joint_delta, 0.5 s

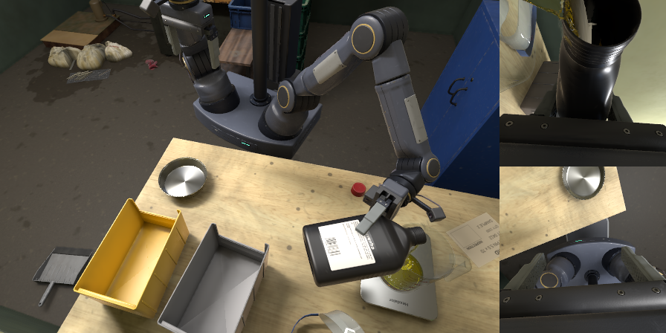R joints -51 22 7 63 -14 111 55, 308 26 385, 0 0 -100, 0 -100 0, 110. L joints 55 17 -11 99 90 75 -48, 446 534 205, 97 -24 -9, 7 -9 99, 56. Torso joints 537. Camera 767 495 770, -50 -36 -79, -54 84 -4

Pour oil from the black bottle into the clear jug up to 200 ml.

R500500500501500500500500 L503502501500507507497494
